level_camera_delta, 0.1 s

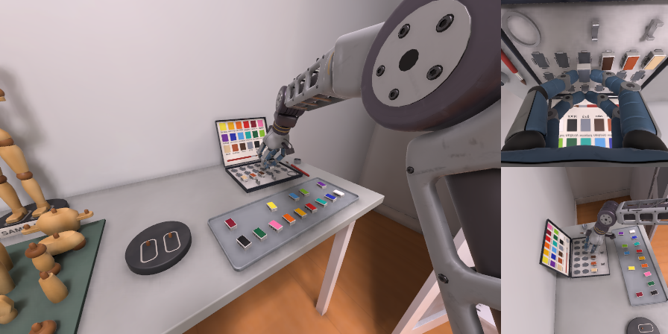R 70 248 622, -20 90 38, -87 1 -48, 14, tips 18 -15 146, 18 15 146, -18 8 143, -18 -7 143. Base. Head 18 24. Camera 303, 0 40 92, 100 0 0

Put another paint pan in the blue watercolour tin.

R500501499500500500486t500507498i499491497m500501500r500499500 B500500500
